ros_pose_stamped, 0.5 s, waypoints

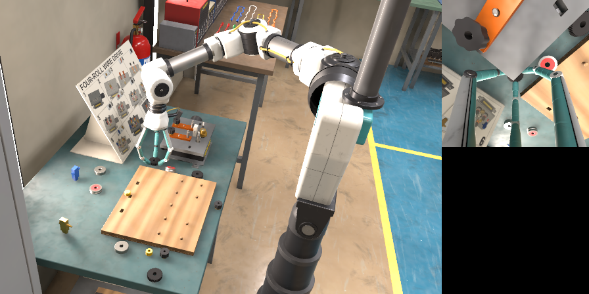R 538 -220 12, 0 0 -100, -31 95 0, 31, tips 0 -22 199, 19 11 199, -18 11 199. Camera 86 879 918, 17 -80 -57, -95 -29 12
pose: {position: {x: 0.5385, y: -0.2202, z: 0.0116}, orientation: {x: -0.158, y: 0.987, z: 0.002, w: 0.000}}
gripper: {position: 0.0306}
thumb: {thumb_x: 0.0000, thumb_y: -0.0222, thumb_z: 0.1985}
index: {index_x: 0.0186, index_y: 0.0108, index_z: 0.1991}
middle: {middle_x: -0.0185, middle_y: 0.0110, middle_z: 0.1991}

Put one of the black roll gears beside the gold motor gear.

pose: {position: {x: 0.5527, y: -0.2207, z: 0.0483}, orientation: {x: -0.166, y: 0.986, z: 0.000, w: 0.002}}
gripper: {position: 0.0159}
thumb: {thumb_x: 0.0000, thumb_y: -0.0097, thumb_z: 0.1947}
index: {index_x: 0.0015, index_y: 0.0009, index_z: 0.1924}
middle: {middle_x: -0.0014, middle_y: 0.0001, middle_z: 0.1925}
